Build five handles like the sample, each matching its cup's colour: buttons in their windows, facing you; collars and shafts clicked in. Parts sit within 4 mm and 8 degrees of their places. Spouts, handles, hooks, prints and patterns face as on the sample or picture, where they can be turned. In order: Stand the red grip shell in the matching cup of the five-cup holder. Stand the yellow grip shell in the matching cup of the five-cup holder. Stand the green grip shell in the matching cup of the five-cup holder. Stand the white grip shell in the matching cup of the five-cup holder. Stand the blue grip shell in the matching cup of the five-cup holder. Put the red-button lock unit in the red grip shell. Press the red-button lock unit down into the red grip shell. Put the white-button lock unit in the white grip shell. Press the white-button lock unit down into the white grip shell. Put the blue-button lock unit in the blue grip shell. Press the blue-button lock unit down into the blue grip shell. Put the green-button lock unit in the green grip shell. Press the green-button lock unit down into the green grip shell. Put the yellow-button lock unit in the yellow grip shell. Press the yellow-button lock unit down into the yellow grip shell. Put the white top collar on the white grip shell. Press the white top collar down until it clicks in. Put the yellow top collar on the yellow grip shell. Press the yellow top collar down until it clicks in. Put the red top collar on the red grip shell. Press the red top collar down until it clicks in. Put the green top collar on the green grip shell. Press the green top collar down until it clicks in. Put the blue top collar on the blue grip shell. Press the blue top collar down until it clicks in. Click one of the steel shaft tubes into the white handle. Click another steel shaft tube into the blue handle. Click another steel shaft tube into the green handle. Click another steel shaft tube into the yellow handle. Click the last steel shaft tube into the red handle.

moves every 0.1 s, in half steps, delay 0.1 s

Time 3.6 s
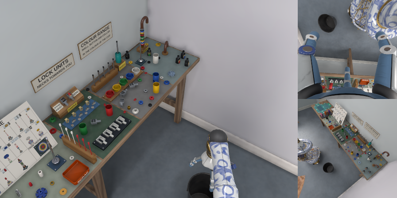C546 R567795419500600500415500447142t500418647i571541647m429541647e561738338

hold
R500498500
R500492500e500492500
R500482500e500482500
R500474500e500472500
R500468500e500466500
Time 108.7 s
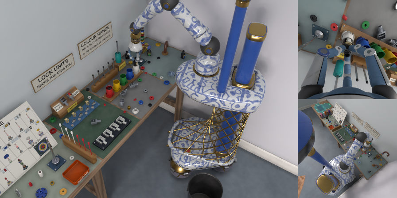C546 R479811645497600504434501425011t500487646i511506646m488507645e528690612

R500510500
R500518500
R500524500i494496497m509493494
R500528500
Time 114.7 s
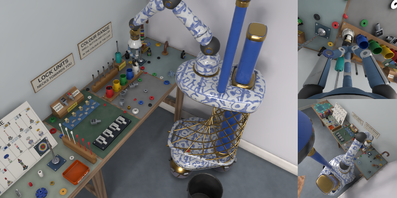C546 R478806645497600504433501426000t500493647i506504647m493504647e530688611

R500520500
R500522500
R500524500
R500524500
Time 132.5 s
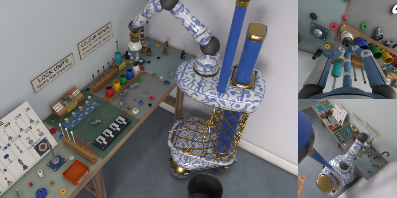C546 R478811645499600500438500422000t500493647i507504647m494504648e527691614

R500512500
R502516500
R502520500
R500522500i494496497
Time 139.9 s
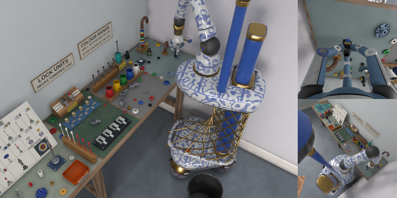C546 R548817672500600501415501447019t500483647i514509647m484508647e558681637

R422486432498498500500
R419486437500498500500
R416486440
R414488442499496502500
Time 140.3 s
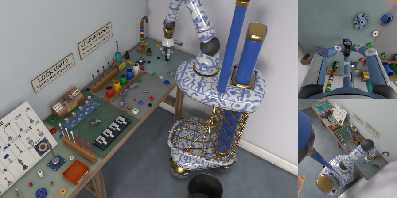C546 R529813656500600501416501445019t500483647i514509647m484508647e547679622

R413488445
R410486452498498500500
R407486455500498500500
R406488459500496500500
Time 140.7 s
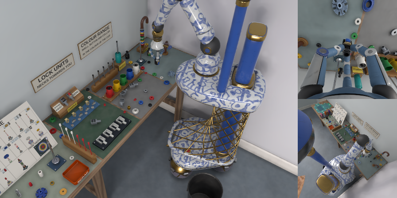C546 R512811646500600500417500444019t500483647i514509647m484508647e542679615

R404488461
R405488463499498502500e463522468
R403490466499496502500
R407492471
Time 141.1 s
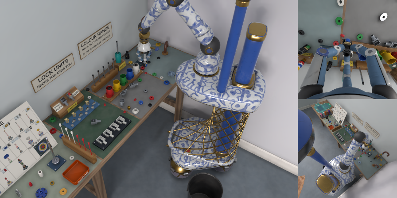C546 R488808636500600500419500442019t500483647i514509647m484508647e531685606

R416494475
R431498479500498502500
R449502485
R467504491
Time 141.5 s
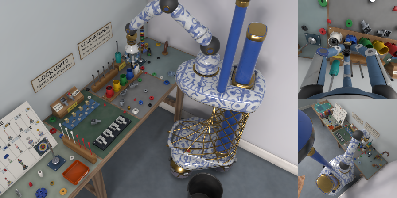C546 R473807632500600500420500441019t500483647i514509647m484508647e526690603

R485504495
R496504499
hold
hold
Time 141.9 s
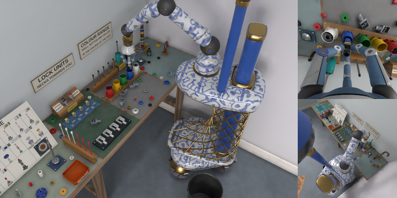C546 R468808631500600500420500440019t500483647i514509647m484508647e523692603

hold
hold
hold
R500502498500492500500
R499506496500484500500
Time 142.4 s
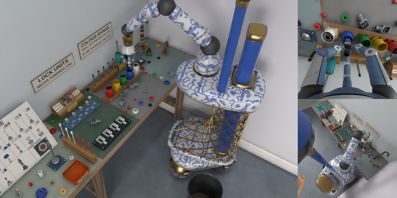C546 R468808631500600500420500440019t500483647i514509647m484508647e523692603

R498508499
R500508498
R500508500
R500508500
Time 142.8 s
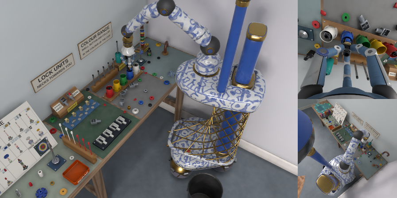C546 R468810630500600500424500435019t500483647i514509647m484508647e523693604

R500508500
R500506500
hold
hold
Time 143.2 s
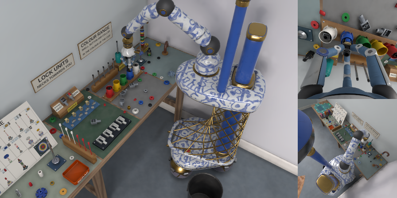C546 R468812630500600500424500435019t500483647i514509647m484508647e522694604

hold
R500508500
R500516500
R500518500
R502518500
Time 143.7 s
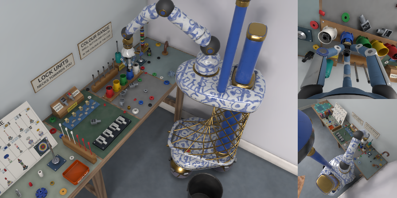C546 R468813630500600500424500435019t500483647i514509647m484508647e521695604

R502518500
R500518500
R500516500
R500512500
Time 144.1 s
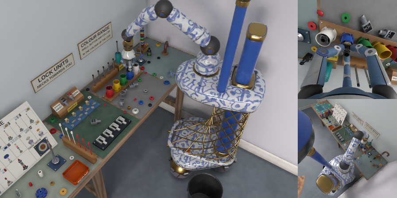C546 R468817630500600500424500435019t500483647i514509647m484508647e520697605

R500508500
hold
hold
hold
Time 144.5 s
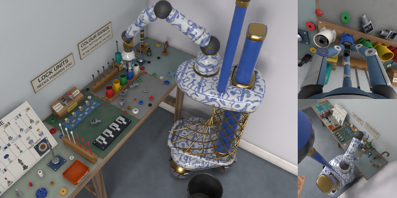C546 R468819630500600500424500435019t500483647i514509647m484508647e519698605

Rt500508496i490493494m512494494
Rt500501498i497497497m505499497
Rt500494500i506502499m497503499
Rt500491500i508504500m493505500
Ri508505500m492505500
Rm495503500
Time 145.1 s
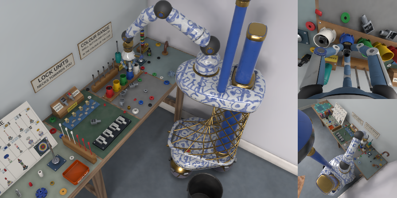C546 R468819630500600500424500435026t500478647i518510646m482510646e519698605

Ri502501500
hold
hold
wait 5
R500490500
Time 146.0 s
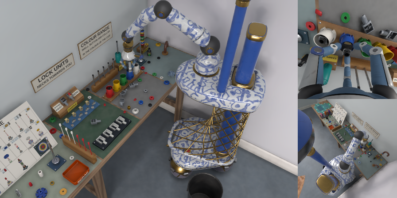C546 R468819630500600500424500435037t500474647i523513647m477513646e519698605

R500480500
R500474500
R500472500
R500472500
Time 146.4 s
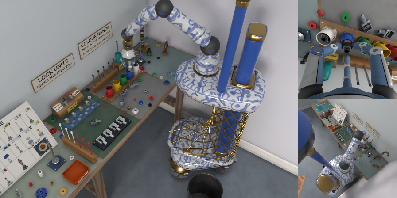C546 R468814630500600500424500435037t500474647i523513647m477513646e521695604

R500478500
R500488500
hold
hold
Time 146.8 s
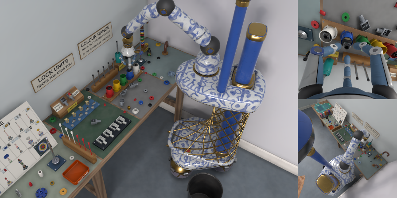C546 R468811630500600500424500435037t500474647i523513647m477513646e522694604

Rt500503500i498499500m502499500
Rt500505500i496498500m504498500
Rt500505500i496498500
Rt500505500i496498500m504498500
Rt500505500i496497500m504498500
Rt500505500i496497500m504498500
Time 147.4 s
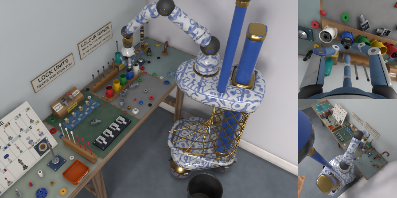C546 R468811630500600500424500435027t500479647i519511647m481511646e522694604

Rt500505500i496497500m504498500
Rt500505500i495498500m504498500
Rt500505500i495498500m504498500
Rt500505500i495498500m504498500
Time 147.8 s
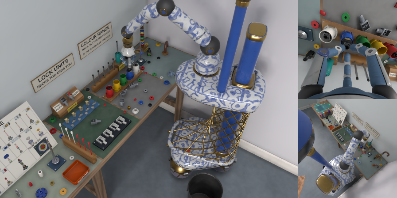C546 R468811630500600500424500435016t500486647i514508647m485509646e522694604

Rt500505500i495497500m504498500
Rt500505500i495497500m504498500
Rt500505500i495497500m504497500
Rt500504500i495497500m504497500
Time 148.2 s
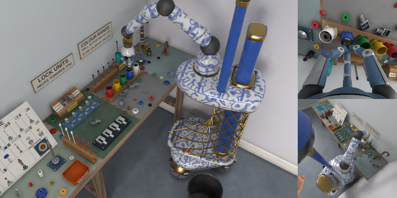C546 R468811630500600500424500435004t500492647i508505647m490506647e522694604

Ri496497499m504497500
Rm505497499
Rt500505497i494496496m504497497
Rt500506497i493495496m505497497
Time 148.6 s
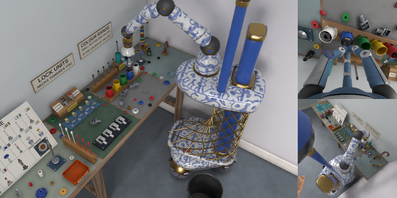C546 R468811630500600500424500435000t500494647i506504648m493504647e522694604

Ri492495496m505497497
Ri493495496
R500504502
R500508502
R500514500i493496496
R500518500
R500520500t500505497i494496496
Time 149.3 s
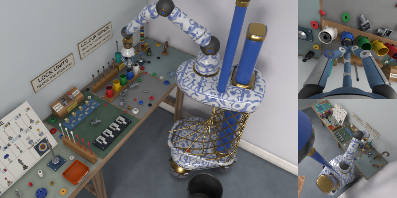C546 R468813630500600500424500435000t500494647i506504648m493504647e521695605

R500522500
R500522500
R500520500i493495496
R500518502t500506498
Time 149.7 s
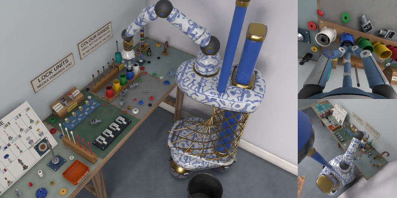C546 R468818630500600500424500435000t500494647i506504648m493504647e519698605

R500516502
R500514500
R500514500
hold
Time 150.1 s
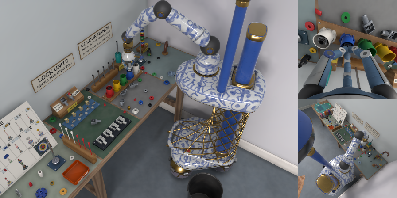C546 R468820631499600500424500435000t500494647i506505647m493505647e518699606

hold
R500502498
R500492498t500499499i499498498m500500498e502496489
R500486500500498500500t500488499i509504499m491505499
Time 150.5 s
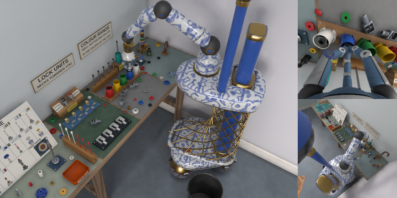C546 R468820630500600500424500435000t500494647i506505648m493505647e519699606

R504482501500500500500t500485500i516508499m486508500
R528484512500508500500t500483500i515508500m486508501
R555488524500518500500
R576492533500526500500m496502500
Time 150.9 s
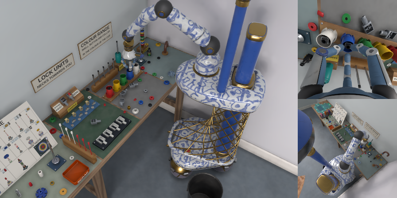C546 R470817631500600500423500436026t500479647i518511646m481511647e520696605

R586496541500530500500
R587500547500532498500
R584502552500534498500
R577502562500536498500
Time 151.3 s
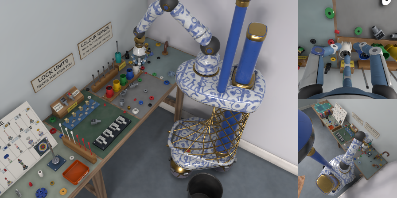C546 R490816641499600500410499457036t500474647i522513647m477513647e529688611

R568502570500538498500
R554504580500540500500
R540506589500540500500
R523506595500538498500e491526539
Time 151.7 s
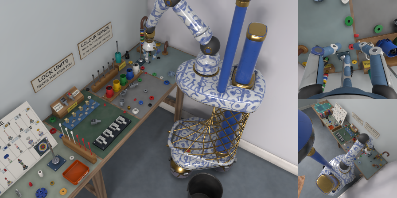C546 R503817654499600500402499482036t500474647i522513647m477513647e532688618

R509506597500536500500
R497506597502534500500
R492506596502532500500
R486508588502528500500
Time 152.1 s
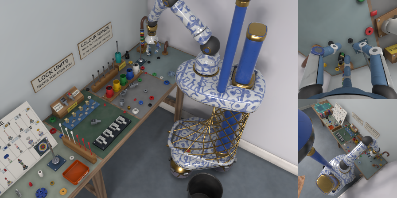C546 R505819678500600499401500512036t500474647i522513647m477513647e529697630

R486508577500526500500
R487508559500520502500
R491508541502512501500
R493506522502506501500
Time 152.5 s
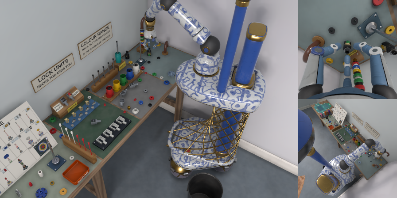C546 R503820693500600499404501529036t500474647i522513647m477513647e527706637

R498506509
hold
R500500500500500500500
hold
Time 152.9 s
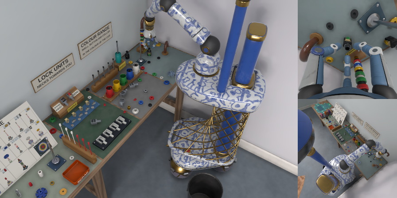C546 R502821695500600500405500531036t500474647i522513647m477513647e527707638

hold
hold
R497512505500506500500
R497524511500510500500
